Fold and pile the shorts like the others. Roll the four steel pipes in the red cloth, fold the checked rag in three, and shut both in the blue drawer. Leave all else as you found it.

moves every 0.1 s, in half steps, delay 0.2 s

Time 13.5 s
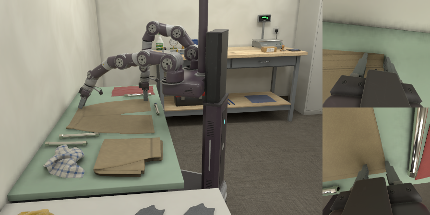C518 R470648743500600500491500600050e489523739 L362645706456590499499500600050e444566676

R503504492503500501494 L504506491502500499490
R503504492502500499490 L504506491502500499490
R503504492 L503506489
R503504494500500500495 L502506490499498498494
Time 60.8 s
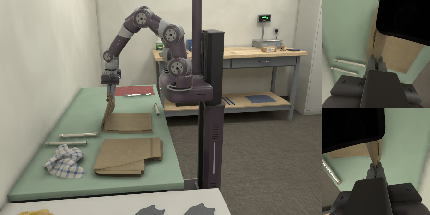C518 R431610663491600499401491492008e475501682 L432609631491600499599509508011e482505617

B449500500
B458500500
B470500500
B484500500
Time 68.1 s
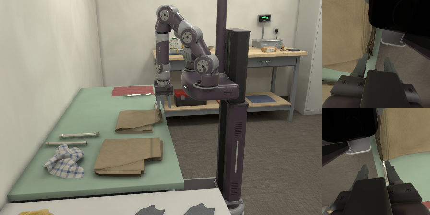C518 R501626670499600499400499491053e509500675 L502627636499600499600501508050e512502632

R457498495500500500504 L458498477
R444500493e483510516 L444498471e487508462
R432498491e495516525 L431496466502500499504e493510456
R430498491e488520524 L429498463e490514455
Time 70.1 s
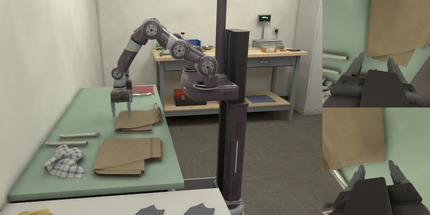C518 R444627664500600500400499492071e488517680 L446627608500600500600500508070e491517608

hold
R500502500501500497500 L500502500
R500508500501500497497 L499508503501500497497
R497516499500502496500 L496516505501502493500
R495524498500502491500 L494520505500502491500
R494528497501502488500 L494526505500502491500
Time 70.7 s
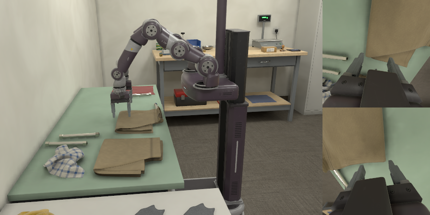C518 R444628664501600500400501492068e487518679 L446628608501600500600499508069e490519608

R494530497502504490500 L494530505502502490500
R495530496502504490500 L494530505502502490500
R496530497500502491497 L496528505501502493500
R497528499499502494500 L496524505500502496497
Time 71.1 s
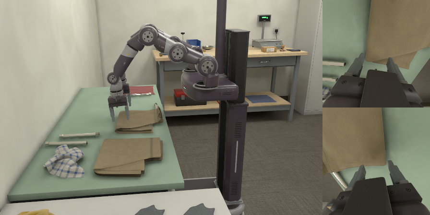C518 R442634663508600501401508494068e482526678 L444634609509600500599491506067e486526609

R498522501501502497500 L497520504500502496500
R500518500 L501516502
R502514499500500500500 L503514501
R503514501 L503512501
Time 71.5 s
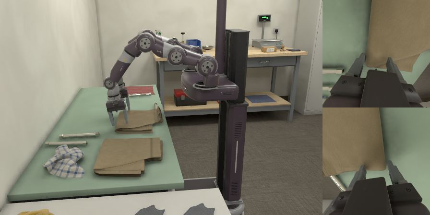C518 R441640663514599501401514496065e479533678 L442639610514599500599486505064e483533609

R503512501 L503512501
R503512501 L503512501
R502512499 L502510499
R500510500 L500508500
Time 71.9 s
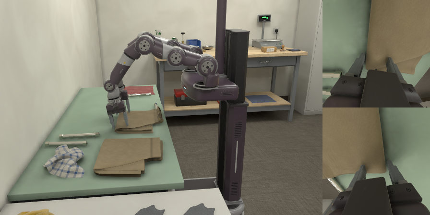C518 R441644663514599501401514496065e478536677 L443643610514599500599486504064e482536609

R501506502 L500506500
R503504501 L503504501
R503502501
hold
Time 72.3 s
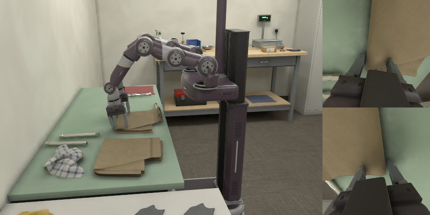C518 R441646663514599501401514496065e478538677 L442645610514599500599486504064e481538609

hold
hold
R504500500500500500494 L504500500500500500494
R507502501500500500488 L507502501500500500488
R510502502 L510500502
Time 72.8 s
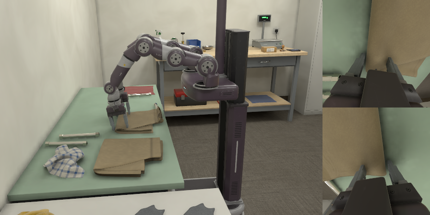C518 R441647663514599501401514496065e477538677 L442645610514599500599486504064e481538609

R510500502500500500492 L510500502501500502492
R509498500 L510500502
R509500500500500500493 L509500500500500500493
R510500502 L510500502
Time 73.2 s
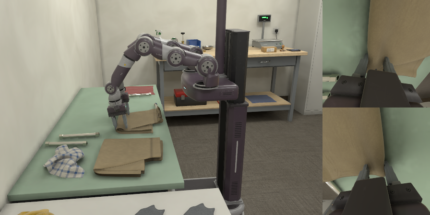C518 R442647663514599501401514496045e478538677 L444646610514599501599486504045e481537609

R510500502500500500493 L510500502500500500494
R510500502 L512500501
R510500502500500500493 L511500499500500500492
R510500502 L509500500
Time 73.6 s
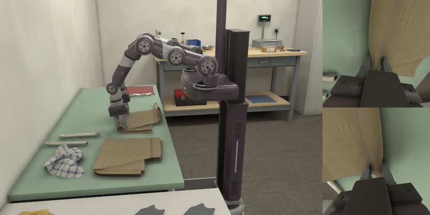C518 R444647663514599501401514496033e478537677 L445646610514599501599486505033e482536609

R510502502500500500492 L510500502500500500493
R510502502 L512500501
R511504503500500500490 L512502501499500498492
R513504502 L512502501
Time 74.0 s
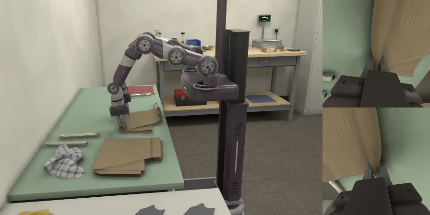C518 R445646663514599501401514496021e479535677 L447645610513599501599487505020e482535609

R513504502500500500492 L512502501499500498493
R511504503 L511502499
R511506503500500500493 L512504501500500500494
R508506503502500499493 L511504499500500500494
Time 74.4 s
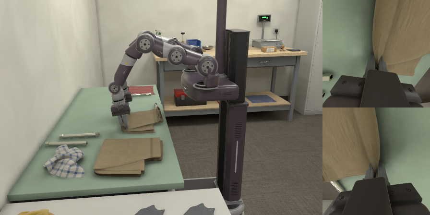C518 R447646663514599500401514496014e479534677 L448645610514599501599486505012e483534609

R508506503502500499493 L509506500499502498495
L506508499499502498495
L506506499499500498495
hold
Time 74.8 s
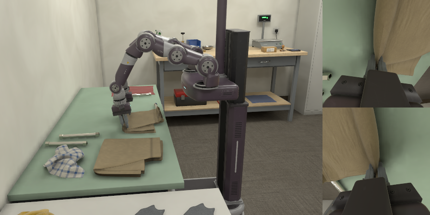C518 R448646663514599501401514496014e479534676 L449645610513599501599487505010e483533609

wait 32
R505502502500500500500 L506504499500500500500
R505498502 L507500501499500503500
R505490502499500503500 L507492501
R505482502500500504500 L506484499499500503500
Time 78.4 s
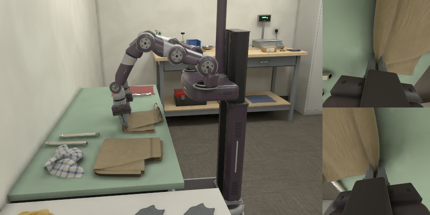C518 R448646663513599501401513496013e480533676 L449645610513599501599487505010e483532609

R505476502501500506500 L506476499498500505500
R505472502499500507500 L506470499499500507500
R504466503500500509500 L505466502500500509500
R504466503500500509500 L505468502500500509500
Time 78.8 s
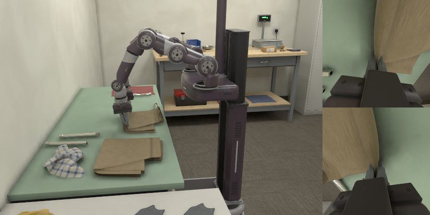C518 R449643663511599501401511496012e481529677 L450642610510599500599490505010e485528609

R504468500499500507500 L505468502499500507500
R504468500501500506500 L504470500499500507500
R504472503501500506500 L504474500498500505500
R504476503500500504500 L504476500498500505500
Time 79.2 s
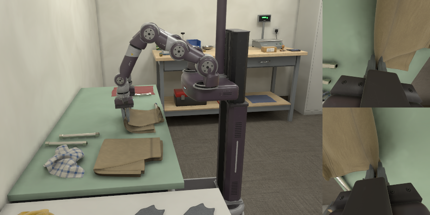C518 R449636663504600500400504496012e485522677 L451635610504600500600496505010e489521609

R503482501499500503500 L503482501
R503488501499500503500 L503488501501500502500
hold
hold
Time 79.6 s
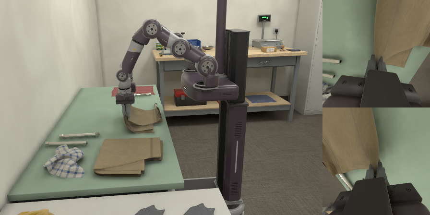C518 R450631663501600500400501496012e488518678 L452630610500600500600500505010e492516610

R501498502
hold
hold
R503498501
hold
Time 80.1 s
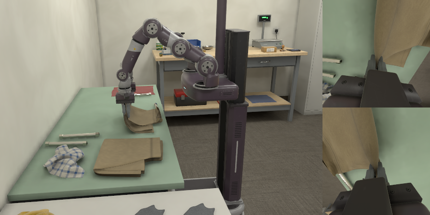C518 R450631663500600500400500496012e488517678 L452630610500600500600500505010e492516609

R504496500 L504494500498500501500
R507490501501500502500 L507490501
R513482502 L513482502499500503500
R518474504499500503500 L517474502
R525466505500500504500 L523466501500500504500
R527460504500500504500 L529460503
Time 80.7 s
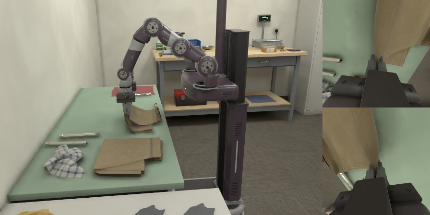C518 R451629663500600500400500496012e490515678 L453628611499600500600501505010e494514610

R530456505500500504500 L531456504500500504500
R532456506500500504500 L530456502498500505500
R532456506499500503500 L530456502
R530458505499500503500 L529458503499502503500
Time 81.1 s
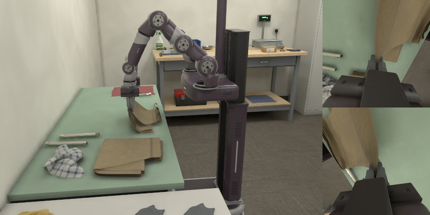C518 R456621664496600500400496496012e496507680 L459620611496600500600504505010e501506610

R529462503500500504500 L527462504500502504500
R529466503500500504500 L527464504500500504500
R529466503500500504500 L529466503500500504500
R529468503500500504500 L529468503498500505500
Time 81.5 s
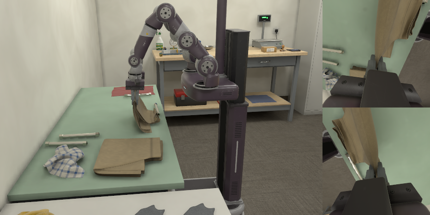C518 R463612664493600499400493496012e505499682 L465611612493600499600507504010e509498610

R529468503500500504500 L529468503498500505500
R527468504500500504500 L528468501500500504500
R527468504498500505500 L526468502500500504500
R526468502498500505500 L524470503498500505500
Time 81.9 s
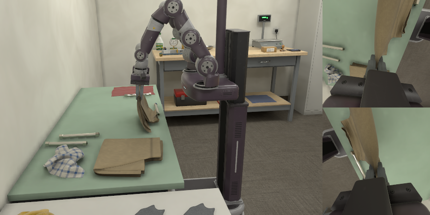C518 R469606665489599499401489496012e513494684 L470605612488599499599512504010e518492610

R522468504500500504500 L522468502498500505500
R520468503501500506500 L519468501498500505500
R514468502499500507500 L514468502499500507500
R512466501499500507500 L512466501500500509500
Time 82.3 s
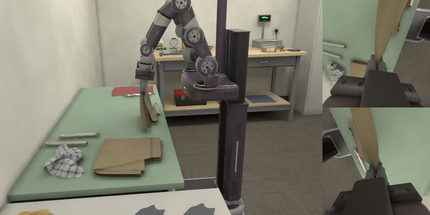C518 R474599665485599499401485496012e521489687 L475598612484599499599516504010e528488610

R510462502498500510500 L510462502498500510500
R510460502499500512500 L508460503498500510500
R508460503499500512500 L508460503499500512500
R507460501499500512500 L507460501499500512500
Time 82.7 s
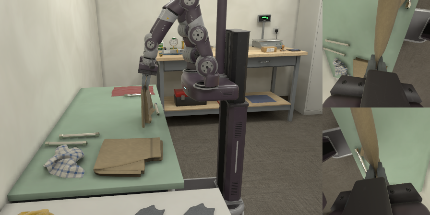C518 R476592665479598498402479496012e530486690 L478591613478598498598522504009e537485610

R507462501499500512500 L506462499498500513500
R505466502499500512500 L504468500498500510500
R504472503498500510500 L503474501499500507500
R503482501 L503482501498500505500
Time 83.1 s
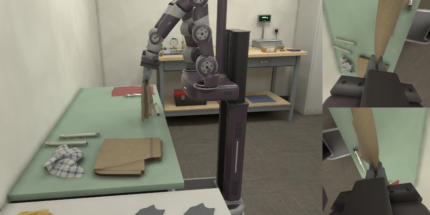C518 R477584666471596498405471495012e538483695 L479583613470595497595530504009e548483609

R502490499 L503488501
R500494500501500502500
L500498500501500502500
L500498500
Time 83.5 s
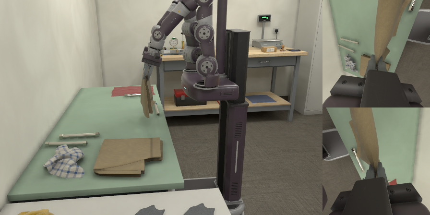C518 R478580666467594497406467496012e542483697 L480579613466594497594534504009e553482609

hold
hold
hold
hold
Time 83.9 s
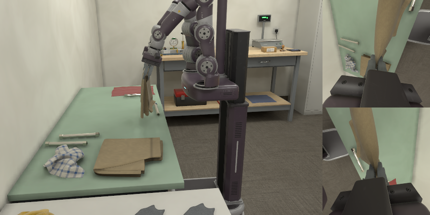C518 R477580666466594498406466495012e542483697 L479579613466594497594534504009e553482609

R501498502
hold
R501498502
hold
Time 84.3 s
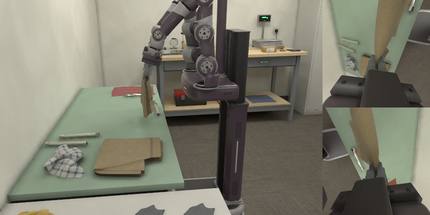C518 R477580666466594498406466495012e542483697 L479579613466594497594534504009e553482609

hold
hold
hold
hold
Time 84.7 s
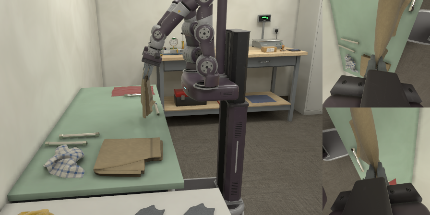C518 R477580666466594498406466495012e542483697 L479579613466594497594534504009e553482609

hold
hold
hold
hold
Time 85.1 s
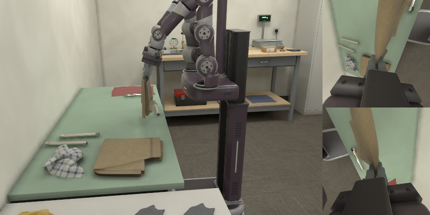C518 R477580666466594498406466495012e542483697 L479579613466594497594534504009e553482609

hold
hold
hold
hold
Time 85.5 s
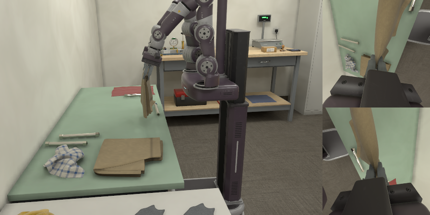C518 R477580666466594498406466495012e542483697 L479579613466594497594534504009e553482609

hold
hold
B500503500
B501511500
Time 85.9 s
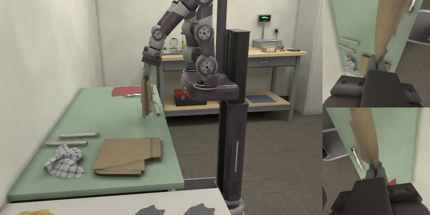C518 R477580666466594498406466495012e542483697 L479579613466594497594534504009e553482609

B501521500
B501530500
B501539500
B501547500
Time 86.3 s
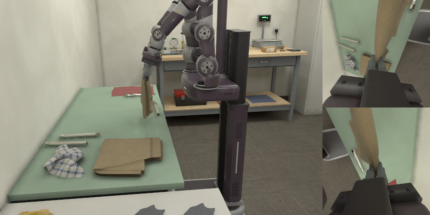C518 R477580663466594497406466496012e542483693 L479579610466594497594534504009e553482604

B501554500
B501560500
B502564501
B502567501
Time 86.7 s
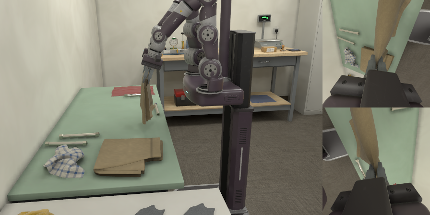C518 R479580642466594497406466495012e543483673 L481579589466594497594534504009e554482585

B502570500
B501569500
B501567500
B502566500
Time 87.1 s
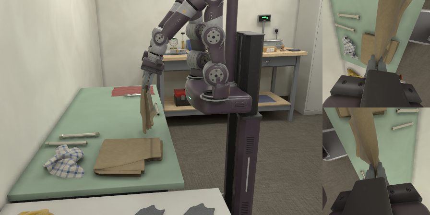C518 R480580613466594497406466495012e545483645 L482579560466594497594534504009e556482556

B502561500
B501555500
B501548500
B501541500
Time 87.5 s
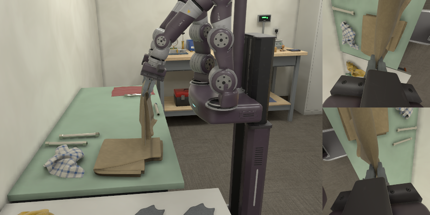C518 R482580584466594498406466495012e547483616 L484579531466594498594534504009e558482528

B501532501
B501523501
B500513500
hold
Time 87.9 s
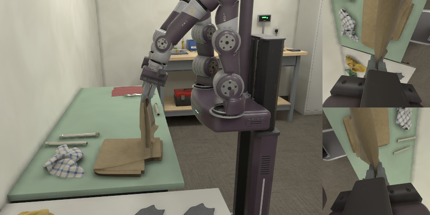C518 R483580566466594498406466495012e548483598 L485579513466594498594534504009e559482510

hold
hold
hold
hold
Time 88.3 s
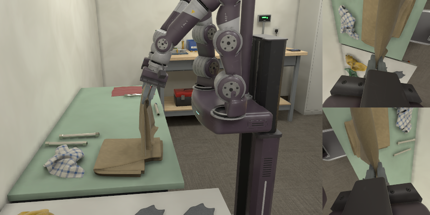C518 R483580563466594498406466495012e548483595 L486579510466594497594534504009e559482506

hold
hold
hold
hold
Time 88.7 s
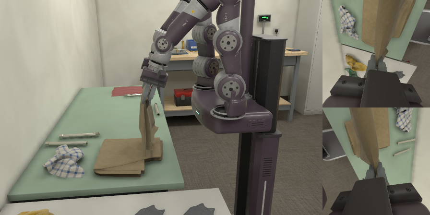C518 R483580563466594498406466495012e548483595 L486579510466594497594534504009e559482507

hold
hold
hold
hold
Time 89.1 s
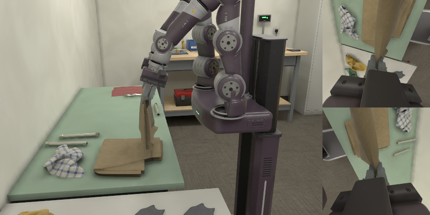C518 R483580563466594498406466495012e548483595 L486579511466594497594534504009e559482506

hold
R503500501 L503500501
R503504501499500498500 L503504501499500498500
R501506502501500497500 L500506500500500496500
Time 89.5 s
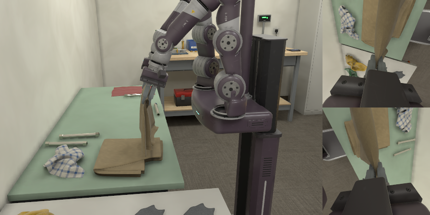C518 R483580563466594498406466495012e548483595 L486579510466594497594534504009e559482506

R501510502500500496500 L500510500500500496500
R503514501500500496500 L500514500500500496500
R503514501501500493500 L501514502502500495500
R501514502501502493500 L503514501501500493500
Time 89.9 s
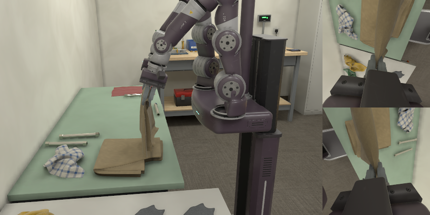C518 R484582564468595498405468495012e546483594 L486581511468595497595532504009e557482507

R501514502500502496500 L503514501499500494500
R503514501500500496500 L501512502500500496500
R503510501500500496500 L503510501500500496500
R503506501500500496500 L503508501500500496500
